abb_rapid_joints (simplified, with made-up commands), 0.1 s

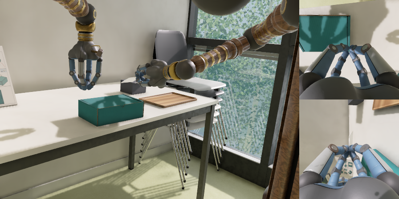R joints 54 79 -121 128 -16 -80 -30, 739 -210 905, 96 -5 -26, -15 72 -68, 1, tips 0 -10 178, 11 0 178, 0 10 178, -11 0 178. L joints 25 98 -107 84 101 -74 7, 760 79 889, 0 0 -100, -65 76 0, 8, tips 0 14 179, 14 0 179, 0 -14 179, -14 0 179. Torso joints 247. Base. Camera -200 715 1128, 66 -71 -24, -72 -69 6
T_ROB_R: MoveAbsJ [54.2,79.2,-121.1,127.7,-15.9,-79.9,-30.1], v10, fine, tool0;
T_ROB_R: g_MoveTo 1.3;
T_ROB_R: Set_thumb [0.0,-10.5,178.3];
T_ROB_R: Set_index [11.0,-0.3,177.9];
T_ROB_R: Set_middle [0.1,10.4,178.1];
T_ROB_R: Set_ring [-10.8,-0.1,178.0];
T_ROB_L: MoveAbsJ [24.7,98.4,-106.7,83.7,100.6,-74.4,6.8], v10, fine, tool0;
T_ROB_L: g_MoveTo 8.0;
T_ROB_L: Set_thumb [0.0,13.7,178.7];
T_ROB_L: Set_index [13.7,0.2,179.0];
T_ROB_L: Set_middle [0.0,-13.9,179.0];
T_ROB_L: Set_ring [-13.5,0.2,178.8];
Set_torso [246.9];
Set_base [0.0,0.0,0.0];

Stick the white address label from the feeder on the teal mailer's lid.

T_ROB_R: MoveAbsJ [49.0,76.1,-120.7,129.5,-16.0,-88.3,-31.8], v400, fine, tool0;
T_ROB_R: g_MoveTo 0.0;
T_ROB_R: Set_thumb [0.0,0.8,171.8];
T_ROB_R: Set_index [-4.3,-1.2,168.5];
T_ROB_R: Set_middle [0.1,-5.0,168.7];
T_ROB_R: Set_ring [4.6,-0.1,168.6];
T_ROB_L: MoveAbsJ [24.7,98.3,-106.7,83.7,100.6,-74.3,6.8], v10, fine, tool0;
T_ROB_L: g_MoveTo 7.5;
T_ROB_L: Set_thumb [0.0,13.2,178.6];
T_ROB_L: Set_index [14.2,0.3,178.8];
T_ROB_L: Set_middle [0.0,-14.5,178.3];
T_ROB_L: Set_ring [-13.9,0.2,178.9];
